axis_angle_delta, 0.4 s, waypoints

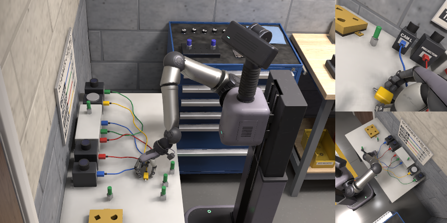R 436 120 15, 4 34 -94, 100 -9 1, 31, tips 12 18 105, 20 61 106, 6 62 105, -8 34 55. Base. Camera 485 1264 1311, -8 -76 -64, -100 6 5

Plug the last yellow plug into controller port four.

position: 0.1 0.0 0.0; rotation: -0.03 0.99 0.12 0.1; gripper: 0.1; thumb: 0.2 2.5 -0.7; index: -0.1 -1.7 -0.3; middle: -0.1 -1.5 -0.3; ring: 0.0 0.0 -0.2
base: 0.0 0.0 0.0
